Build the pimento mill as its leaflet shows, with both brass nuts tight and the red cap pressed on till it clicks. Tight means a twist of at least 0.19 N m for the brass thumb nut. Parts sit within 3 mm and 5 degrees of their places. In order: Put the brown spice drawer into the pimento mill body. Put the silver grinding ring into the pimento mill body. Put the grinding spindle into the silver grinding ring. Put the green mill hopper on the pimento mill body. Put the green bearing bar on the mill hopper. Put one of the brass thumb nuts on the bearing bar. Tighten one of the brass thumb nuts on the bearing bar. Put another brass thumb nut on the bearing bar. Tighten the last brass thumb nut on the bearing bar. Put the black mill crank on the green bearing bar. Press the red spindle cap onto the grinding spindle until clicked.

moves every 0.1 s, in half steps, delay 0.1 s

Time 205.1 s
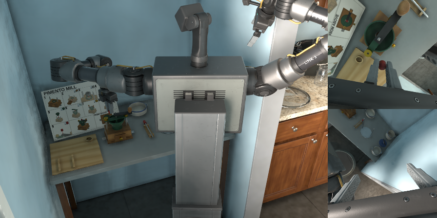C534 R593629577483583553527452584110e657598500 L423754626500600500567500425017e384666585

L514500537500526500500e521488536
L507500517501512498500e509492514
hold
hold
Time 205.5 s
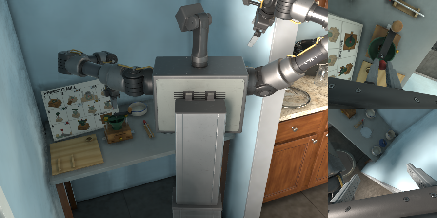C534 R593629576483583553527452584110e657598500 L426754635500600500549500413017e389664593

hold
hold
L502518501
L502534501
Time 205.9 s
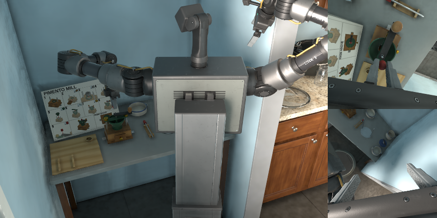C534 R593629576483583553527452584110e656598500 L426754635501600500549500413017e389663593

L502540501
L499532502
L500520500
L500510500
